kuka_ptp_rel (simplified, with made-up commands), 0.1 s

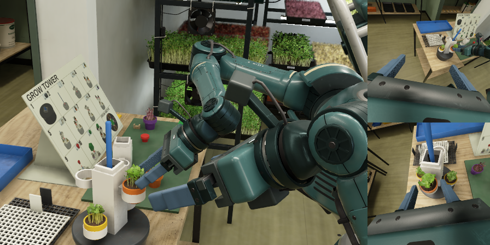R joints 99 35 -95 130 -131 92 99, 459 -99 225, 73 -4 -69, -5 -100 0, 56. L joints 57 74 -3 123 -73 85 9, 384 271 439, 63 -54 -56, -66 -75 0, 110. Torso joints 396. Base. Camera 424 759 737, -5 -91 -41, -100 3 4

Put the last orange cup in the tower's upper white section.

R: PTP_REL {A1 0.74, A2 1.83, A3 1.44, A4 1.47, A5 3.13, A6 1.06, A7 -0.10}
L: PTP_REL {A1 0.10, A2 -0.03, A3 -0.08, A4 0.01, A5 -0.02, A6 0.02, A7 0.04}
